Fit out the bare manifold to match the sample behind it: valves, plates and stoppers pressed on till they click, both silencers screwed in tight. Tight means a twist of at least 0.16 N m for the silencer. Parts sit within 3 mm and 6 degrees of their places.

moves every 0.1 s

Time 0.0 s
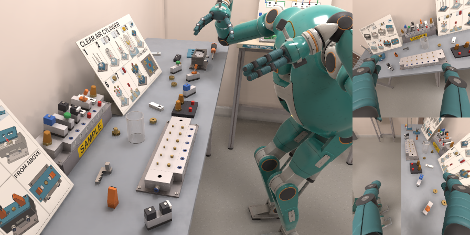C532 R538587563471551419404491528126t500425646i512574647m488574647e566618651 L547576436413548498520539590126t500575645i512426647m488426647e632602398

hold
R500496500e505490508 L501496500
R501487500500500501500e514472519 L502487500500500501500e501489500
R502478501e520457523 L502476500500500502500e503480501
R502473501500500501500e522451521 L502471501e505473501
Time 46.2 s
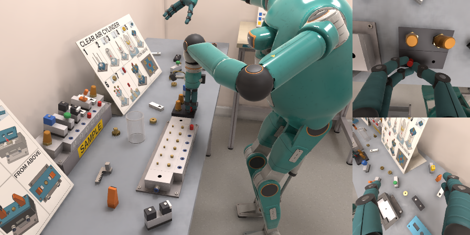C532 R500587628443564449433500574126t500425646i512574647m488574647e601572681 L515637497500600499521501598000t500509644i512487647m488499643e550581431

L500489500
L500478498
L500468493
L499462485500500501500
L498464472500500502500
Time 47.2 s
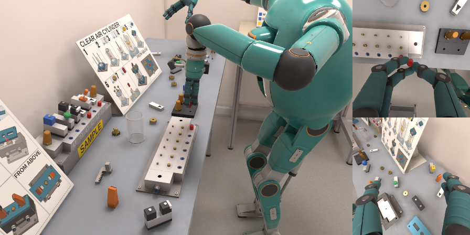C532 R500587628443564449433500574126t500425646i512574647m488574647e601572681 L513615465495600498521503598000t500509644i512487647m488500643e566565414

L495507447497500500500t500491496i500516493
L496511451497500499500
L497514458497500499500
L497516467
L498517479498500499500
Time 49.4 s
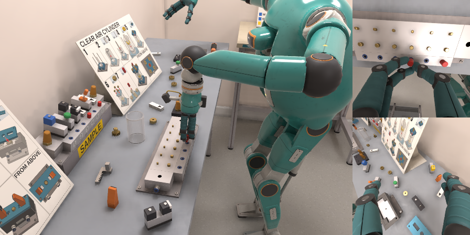C532 R500587628443564449433500574126t500425646i512574647m488574647e601572681 L510629441497600497521504598000t500509645i512488647m488500643e578565407

L501502499501500499500
L501502499i500517492m500503499
L501502500
L501502500
L501502500
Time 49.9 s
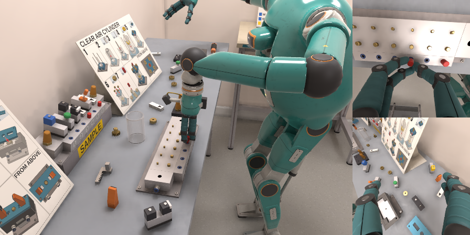C532 R500587628443564449433500574126t500425646i512574647m488574647e601572681 L511630441498600497521503598000t500510645i512488647m488500643e578566407

L500502500
L500502500
L500503500
hold
hold
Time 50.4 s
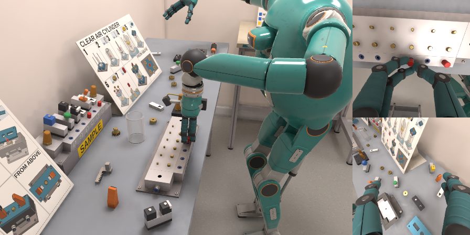C532 R500587628443564449433500574126t500425646i512574647m488574647e601572681 L511631441498600497521503598000t500510645i512488647m488500643e578566407

hold
L500501500
L500503500
L500505500
L500505500
L500506500
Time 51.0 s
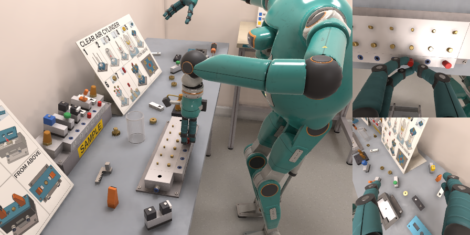C532 R501587628443564449433500574126t500425646i512574647m488574647e601572681 L511632441498600497521503598000t500509645i512488647m488500643e578567407

L500508500
L500510500
L500511499
Lt500488494i500514495
hold
L500509499
L500507499
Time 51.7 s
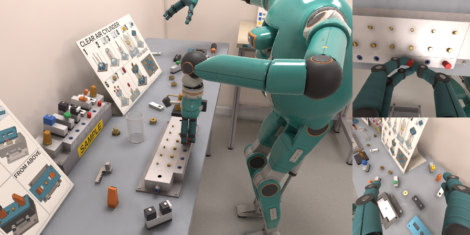C532 R501588628443564449433500574126t500425646i512574647m488574647e601572681 L511632441497600497521503598000t500509644i512487646m488500643e578567407

L500505499
L500503499
L500502499
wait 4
L500501500t500494497i500507498m500501499
Lt500499500i500501500m500501500
L500500500t500501500i500499500m500498500
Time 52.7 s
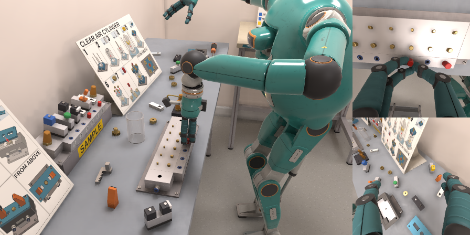C532 R500587628443564449433500574126t500425646i512574647m488574647e601572681 L511632441498600497521503598000t500510644i512487647m488500643e578567407

L500498500t500503500i500497500m500497500
L500491501t500504500i500496500m500496500
L498482504501501502500t500509500i500493499m500487501
L494477515503503505500t500514501i500488500m500479503
L490476527504506508500i500491500m500481503
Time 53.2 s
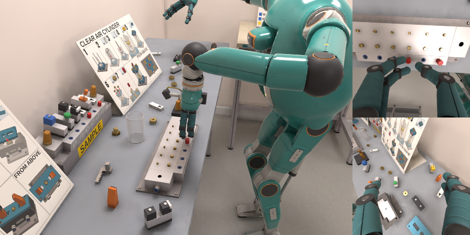C532 R500587628443564449433500574126t500425646i512574647m488574647e601572681 L509625444494600499523502597019t500519645i512479647m488488644e578564407

L485481538505508510500i500495500m500487502
L481487545505509511500t500503500m500493501
L480493548504510510500
L479497549502510507500t500501500e472510517
L479500549500510504500
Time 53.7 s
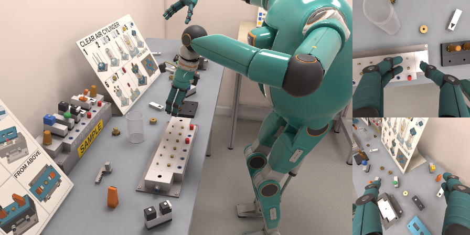C532 R500587628443564449433500574126t500425646i512574647m488574647e601572681 L499619467478597509539500592035t500527645i512474647m488475647e568568413

L479502549498510502500
L479504550496509499500
L479505550495509496500
L479507548494509493500
L480510544493509491500
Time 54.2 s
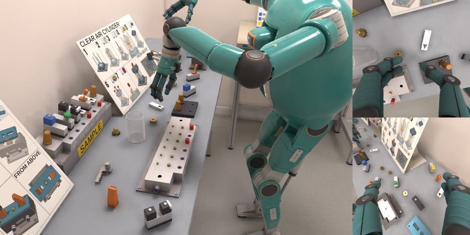C532 R500587628443565449433500574126t500425646i512574647m488574647e601572681 L488621494484599505555504584036t500527645i512474647m488474647e546572434

L483511538493508491500
L487513530494506492500
L492514519496503495500
L496514510498502497500
L498509504499501499500
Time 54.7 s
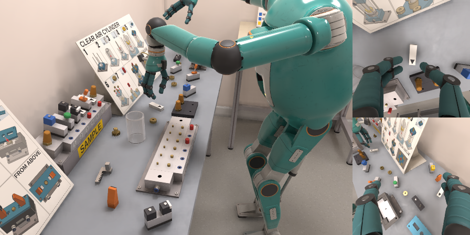C532 R500587628443565449433500574126t500425646i512574647m488574647e601572681 L482628508497600497563504577036t500527645i512474647m488474647e535573455

hold
hold
L500501500
hold
hold
hold
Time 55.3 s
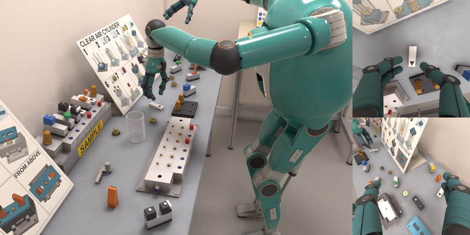C532 R500587628443564449433500574126t500425646i512574647m488574647e601572681 L482629508497600497563505577036t500527645i512474647m488474647e535574456

L500508501
L499516502
L499522501
L500521500
L500517500
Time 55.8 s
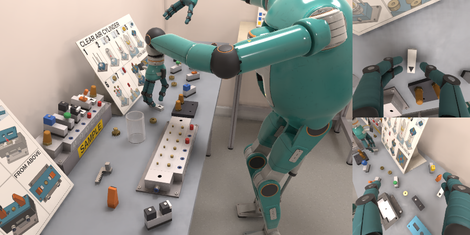C532 R500587628443564449433500574126t500425646i512574647m488574647e601572681 L482637508497600497563504577036t500527645i512474647m488474647e535577457

L500511500
L500506500
hold
hold
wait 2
L500501501500499500500t500495500i500505500m500505500
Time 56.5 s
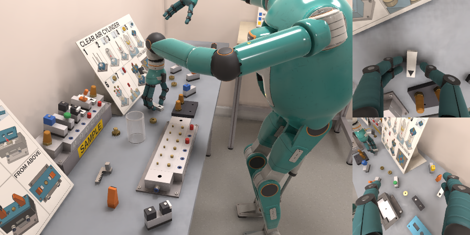C532 R500587628443564449433500574126t500425646i512574647m488574647e601572681 L481640508497600497563505577035t500527645i512474647m488475647e536579457

L500502501
Lt500495500i500505500m500505500
Lt500495500i500505500m500505500
Lt500495500i500505500m500505500
Lt500495500i500505500m500505500
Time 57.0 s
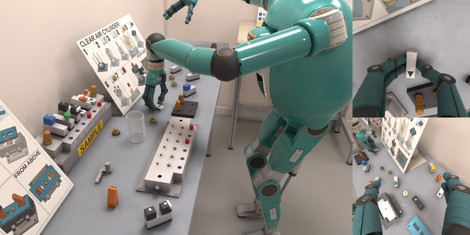C532 R500587628443564449433500574126t500425646i512574647m488574647e601572681 L481640509497600497563505578019t500518645i512482647m488482647e536579457

Lt500495500i500505500m500505500
Lt500499500i500501500m500501500
Lt500491496i500507497m500507497
Lt500482491i500514494m500514494
Lt500475487i500519491m500519491
Lm500519492
Li500519492
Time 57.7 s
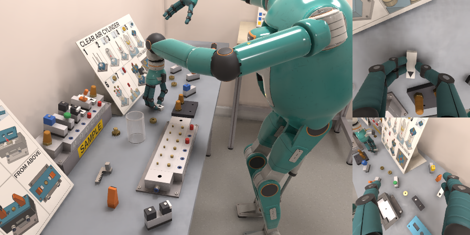C532 R500587628443564449433500574126t500425646i512574647m488574647e601572681 L481640509497600497563505578014t500516645i512485646m488484646e536579457

hold
hold
L500490499
L501479498
L502467493502498502500
L504462485503497504500
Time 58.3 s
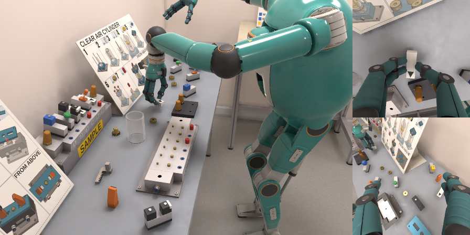C532 R500587628443564449433500574126t500425646i512574647m488574647e601572681 L482632507496600497562505578014t500515645i512485646m488484646e536575454

L507464472505495507500
L510471460506492508500
L513480452506491507500
L514486449506490506500
L513493448505490503500
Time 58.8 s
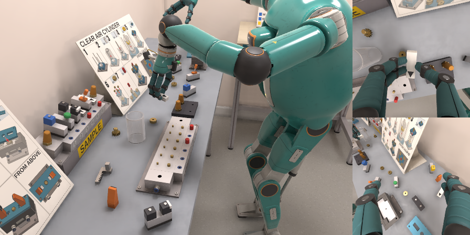C532 R500587628443564449433500574126t500425646i512574647m488574647e601572681 L487618486482598506549504587014t500515645i512485646m488485646e549570429

L512497447503490501500
L512501448501490498500
L512504448499489495500
L512507450497489492500
L511509453496490491500
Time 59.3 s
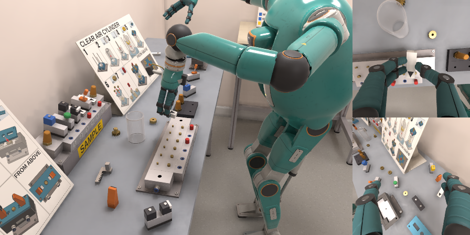C532 R500587628443564449433500574126t500425646i512574647m488574647e601572681 L494619458486599503531501595014t500515645i512485646m488484646e564566415

L508512461495492491500
L507514468495494492500
L505515480497496494500
L502514490498497497500
L500509497
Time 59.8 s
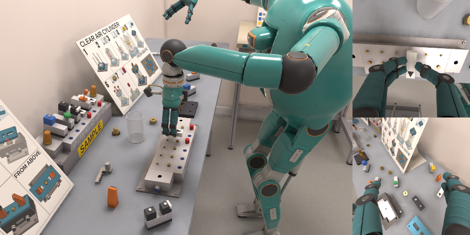C532 R500587628443564449433500574126t500425646i512574647m488574647e601572681 L498626443498600496521504598014t500515645i512485646m488484646e566567414

L500504499499500499500
hold
hold
hold
L499503500
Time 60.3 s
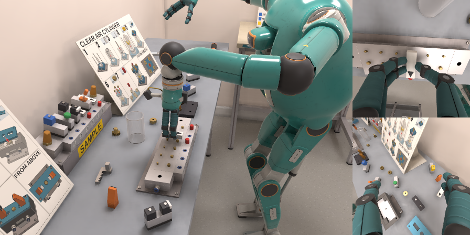C532 R500587628443564449433500574126t500425646i512574647m488574647e601572681 L498627443499600496521504598014t500515645i512485646m488484646e566568414

L498505500
L499506500
L499504500
L500502500
hold
hold
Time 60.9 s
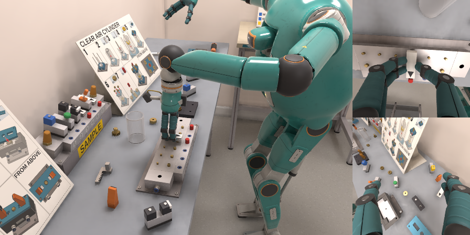C532 R500587628443564449433500574126t500425646i512574647m488574647e601572681 L497629443499600496521504598014t500515645i512485646m488484646e565569414

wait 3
L500501501
hold
L501502500
L501502500
L501502500
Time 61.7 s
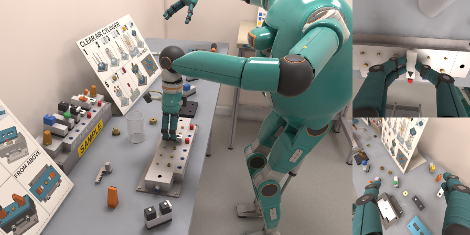C532 R500587628443564449433500574126t500425646i512574647m488574647e601572681 L497630443499600496521505598014t500515645i512485646m488484646e566569414

L501504500
L501506500
L500507500
L500509500
L500511500
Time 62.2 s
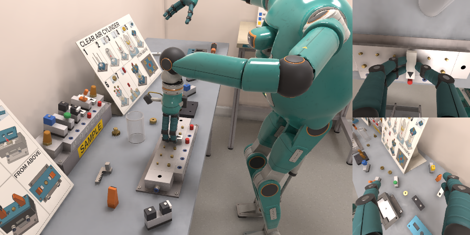C532 R501587628443564449433500574126t500425646i512574647m488574647e601572681 L497631443499600495521505598014t500515644i512484646m488484646e566569414

L500512500t500478489m500520491
L500513499
L500515499t500478489m500519492
L500515499
L500517499
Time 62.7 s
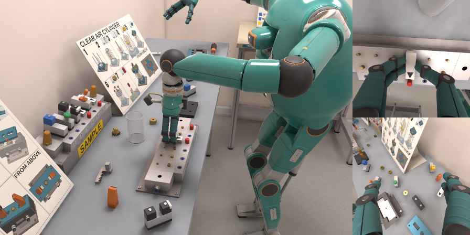C532 R501587628443564449433500574126t500425646i512574647m488574647e601572681 L497632443498600496521504598014t500514643i512484646m488484646e566570414

L500518499
R498500499 L498501499500500500500
hold
hold
R500499499
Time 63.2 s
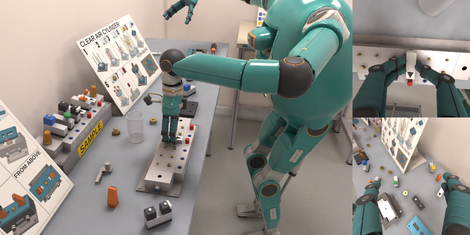C532 R501587628443564449433500574126t500425646i512574647m488574647e601572681 L497632443499600496521504598014t500515644i512484646m488484646e566570414

hold
hold
R499500500 L499501500
hold
L499501500
hold
L500500500
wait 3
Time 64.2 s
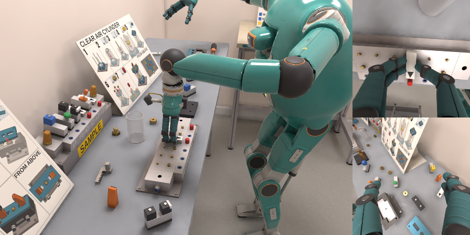C532 R500587628443564449433500574126t500425646i512574647m488574647e601572681 L497632443498600496521504598014t500515644i512484646m488484646e566570414

R497505503501502497500t500503500i500497500m500497500 L499502500t500481492i500515495m500515495
R494510506501503493500t500512500i500489500m500489500 L498502500t500493497i500506498m500506498
R489514508502505490500i500488500m500488500 Lt500501500i500499500m500499500
R486517510503507488500t500510499i500489499m500489499 L499500500t500502500i500498500m500498500
R484519512504508486500t500507499i500490499m500490499 L500493500501499501500t500502500i500498500m500498500
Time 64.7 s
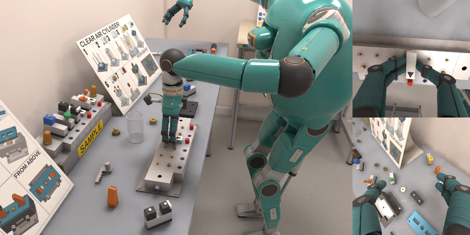C532 R496594631451575456440508580104t500438645i512559647m488559647e595565681 L497631443498600496521504598019t500518644i512482646m488482646e566570414

R484520513505509485500t500506500i500489500m500489500 L501483500503498503500
R483520514506510486500t500506500i500488500m500488500 L503474500506496506500
R483521513506511486500t500506500i500487500m500487500 L505471501508495508500t500501500i500498500m500499500
R483521512506511486500t500508500i500488500m500488500 L507470501510493510500t500502501m500498500
R483521512507511486500t500508500i500488500m500488500 L507471501512492511500t500503501i500498500
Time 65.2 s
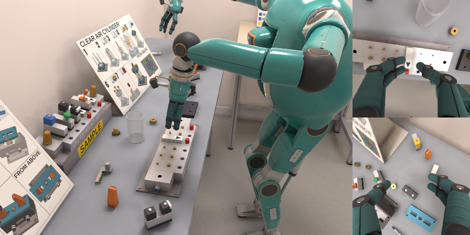C532 R487606638467590472459513590076t500449645i512541647m488541647e579567676 L499617444484598509512493599022t500520645i512480646m488480646e575563409

R483521512507511487500t500509500i500488500m500488500 L507472501513493511500
R482521512508511487500t500509500i500488500m500488500 L507473501513493511500
R482521512508511487500t500509500i500494500m500494500 L507473501513493511500
R482521512508511488500t500510500i500495500m500495500 L507474502514493510500t500501500
R483521512509511489500t500512500i500496500m500496500 L507475502514493510500
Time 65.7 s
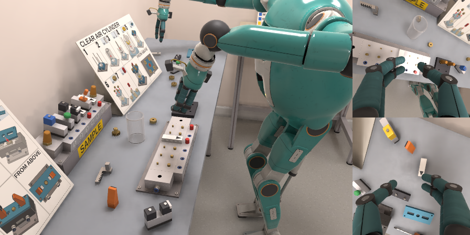C532 R477617645486598489481508598049t500463646i512529647m488529647e560572666 L502602445462588528502470596025t500522645i512479646m488480646e593552403

R484519512509511490500t500512500 L507476502514493510500
R486516510508510492500t500505499i500494499m500494499 L507476502515494509500
R488514508507508494500t500502500i500499500m500499500 L507477502515495509500
R491511506506506495500t500506499i500496499m500496499 L506479501513495508500
R494508505504504497500t500512497i500492498m500492498 L505482501511496507500
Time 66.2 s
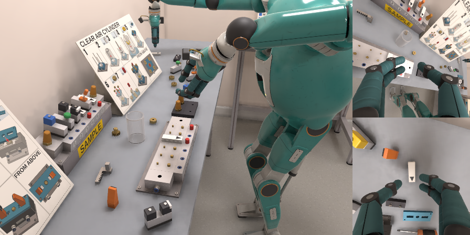C532 R471625650499600503497497600033t500474645i512524646m488524646e547573654 L505589446445572543498448585026t500522645i512479646m488480646e608534406

R497504503502502498500t500501500i500502500m500502500 L503486501510497506500
R499502501i500504501m500504501 L503490501508498504500
R499500500501500500500 L501494500504499502500
L500498500
hold
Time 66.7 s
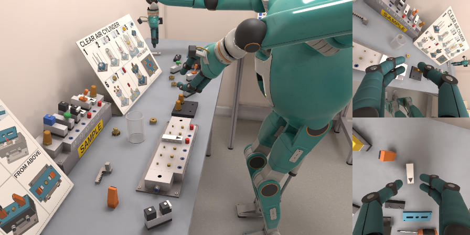C532 R471626650500600504498496600035t500473645i512526646m488526646e545573651 L506585447440565547499440580026t500522645i512479646m488480646e613528408

hold
hold
R500509499
R499518498
R499524498
R499523499
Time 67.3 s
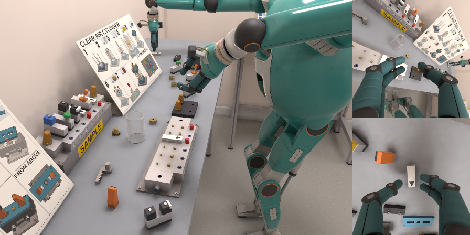C532 R470632650501600504498496600036t500473645i512526646m488526646e545576651 L506585447440565547499440580026t500522645i512479646m488480646e613528408

R500518500
R500511500
R500506500
hold
hold
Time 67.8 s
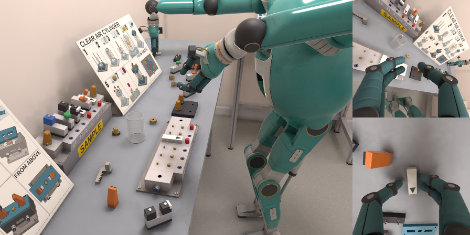C532 R470638650500600504498496600036t500473645i512526646m488526646e545579650 L506585447440565547499440580026t500522645i512479646m488480646e613528408

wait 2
R500502500500501500500t500504500i500495500m500495500
R500503501500501501500
Rt500504500i500495500m500495500
Rt500504500i500495500m500495500
Rt500504500i500495500m500495500
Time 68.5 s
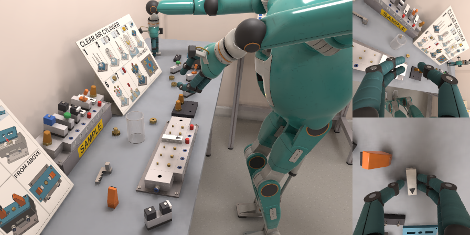C532 R470638650500600504499496600025t500478645i512520646m488520646e546579650 L506585447440565547499440580026t500522645i512479646m488480646e613528408

Rt500504500i500495500m500495500
Rt500504500i500495500m500495500
Rt500504500i500495500m500495500
Rt500501500i500499500m500499500
Rt500509496i500493497m500493497
Rt500519492i500486494m500486494
Rt500524488i500481491m500481491
Ri500482492m500482492
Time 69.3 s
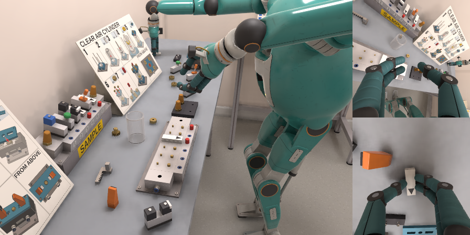C532 R470638650500600504499496600014t500483645i512514646m488514646e546579650 L506585447440565547499440580026t500522645i512479646m488480646e613528408

Rt500523489i500481492m500481492
hold
hold
R501491500
R501481499
R504471495499500501500
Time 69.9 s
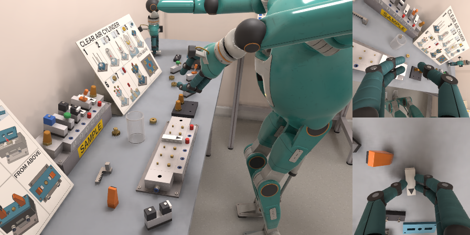C532 R471635650499600504499496600014t500483644i512514646m488514646e546578651 L506585447440565547499440580026t500522645i512479646m488480646e613528408

R508466490497500502500e510485515
R515464483496500504500
R521465477494500505500
R524468472493500506500
R525470468492500507500
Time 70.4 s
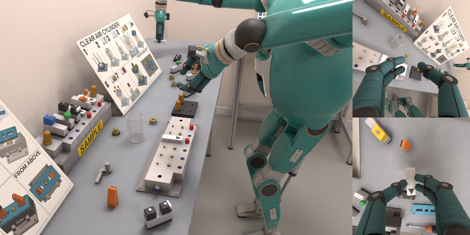C532 R479616640491600497499503600014t500483644i512514646m488514646e555572662 L506585447440565547499440580026t500522645i512479646m488480646e613528408

R524473465491499508500
R523475463490499509500
R522476461490500509500
R520476460489500510500
R516477459489499511500
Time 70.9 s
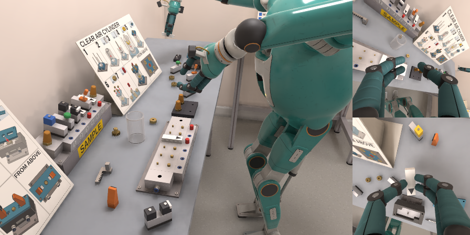C532 R491602620473594481496519598014t500483644i512514646m488514646e567569670 L506585447440565547499440580026t500522645i512479646m488480646e613528408

R512477458488499511500e510497506
R507478457488499512500
R503478458488499512500
R498480459487499512500
R493482461488499512500
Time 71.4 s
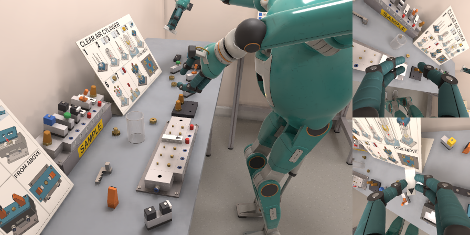C532 R494589597454580461488538592014t500483644i512514646m488514646e568570671 L506585447440565547499440580026t500522645i512479646m488480646e613528408

R489485465489499511500
R487487471491500510500
R488490477493500508500
R490492483494500506500
R494496491496500504500
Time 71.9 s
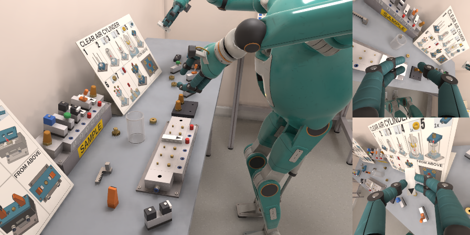C532 R488582582443565450481549585014t500483644i512514646m488514646e562577666 L506585447440565547499440580026t500522645i512479646m488480646e613528408

R498499497
hold
hold
B500501500
B500504498
B499507496
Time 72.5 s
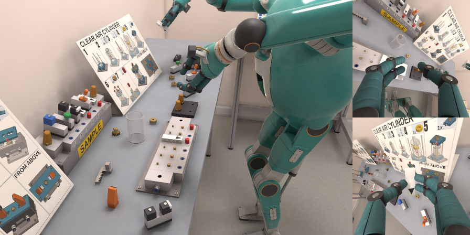C532 R487582581441563449480550584014t500483644i512514646m488514646e562578665 L506585447440565547499441580026t500522645i512479646m488480646e612528407

B498511495
B498516493
B498520491
B498523490
B497526489
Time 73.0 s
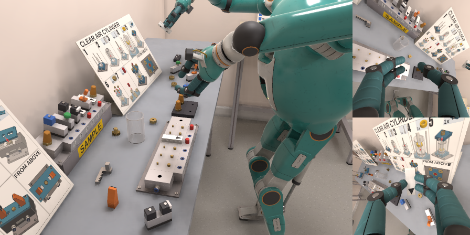C532 R490582576440563451483550585014t500483644i512514646m488514646e567578658 L505585441442565549501440580026t500522645i512479646m488480646e610528398

B497528487
B497531486
B497533485
B496535484
B496537483
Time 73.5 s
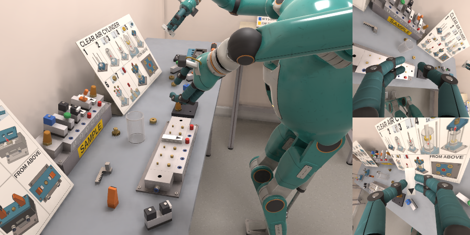C532 R494582565437563454487550586014t500483644i512514646m488514646e575578643 L501585430444565552506440580026t500522645i512479646m488480646e604528382

B496538483
B496538483
B496539482
B496539482
B496538483
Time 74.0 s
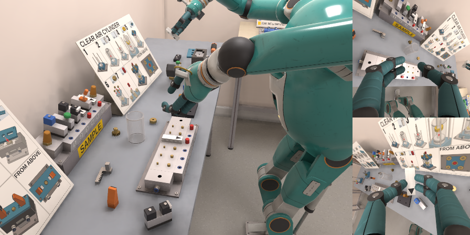C532 R498582553435563458493550586014t500483644i512514646m488514646e585578625 L497585417448565556511440580026t500522645i512479646m488480646e596528362

B497536484
B497535484
B497533485
B496531486
B497528487
